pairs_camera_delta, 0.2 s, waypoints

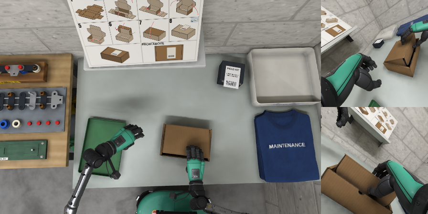R 132 215 1072, -3 -45 89, -2 -89 -45, 42, tips 15 18 125, 21 75 125, 4 75 125, -13 75 122, -28 77 109. L -106 142 1014, 31 7 95, -70 69 18, 40, tips 15 -19 125, 21 -75 126, 4 -74 125, -12 -75 121, -27 -77 109. Base. Camera 1211, 0 -20 -98

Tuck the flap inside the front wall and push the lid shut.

R: position x=+0 y=+0 z=+1 rotation rx=+0.0 ry=+0.0 rz=+0.1 grip=-1 thumb thumb_x=+0 thumb_y=+1 thumb_z=-1 index index_x=+0 index_y=+0 index_z=-1 middle middle_x=+0 middle_y=+1 middle_z=+0 ring ring_x=+0 ring_y=+2 ring_z=+0 little little_x=+0 little_y=+0 little_z=+0 | L: position x=+0 y=+0 z=+0 thumb thumb_x=+0 thumb_y=+0 thumb_z=+0 middle middle_x=+0 middle_y=+0 middle_z=+0 ring ring_x=+0 ring_y=+0 ring_z=+0 little little_x=+0 little_y=+0 little_z=+0 | base forward=+0 left=+0 turn_left=+0.0
